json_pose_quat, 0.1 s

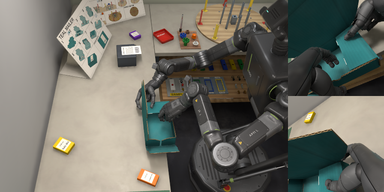R 579 -10 823, 4 90 -44, 88 -24 -41, 48, tips 18 17 125, 24 79 125, 6 81 125, -10 42 59, -21 41 53. L 466 69 832, -5 -5 -100, -100 -8 5, 55, tips 15 -12 124, 23 -82 125, 6 -82 126, -10 -40 66, -22 -39 60. Base. Camera 664 887 1922, -5 -66 -75, -100 5 2
{"right": {"position": [0.579, -0.010, 0.823], "rotation": [0.446, -0.733, -0.427, -0.286], "gripper": 0.048, "thumb": [0.018, 0.017, 0.125], "index": [0.024, 0.079, 0.125], "middle": [0.006, 0.081, 0.125], "ring": [-0.010, 0.042, 0.059], "little": [-0.021, 0.041, 0.053]}, "left": {"position": [0.466, 0.069, 0.832], "rotation": [0.035, 0.736, -0.676, -0.001], "gripper": 0.055, "thumb": [0.015, -0.012, 0.124], "index": [0.023, -0.082, 0.125], "middle": [0.006, -0.082, 0.126], "ring": [-0.010, -0.040, 0.066], "little": [-0.022, -0.039, 0.060]}, "base": [0.000, 0.000, 0.000]}

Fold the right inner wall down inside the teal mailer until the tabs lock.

{"right": {"rotation": [0.444, -0.733, -0.428, -0.286], "gripper": 0.047, "thumb": [0.015, 0.018, 0.124], "index": [0.024, 0.080, 0.125], "middle": [0.006, 0.079, 0.125], "ring": [-0.010, 0.041, 0.062], "little": [-0.021, 0.040, 0.056]}, "left": {"position": [0.460, 0.069, 0.845], "rotation": [-0.002, 0.707, -0.705, 0.054], "middle": [0.006, -0.081, 0.126], "little": [-0.021, -0.039, 0.059]}}
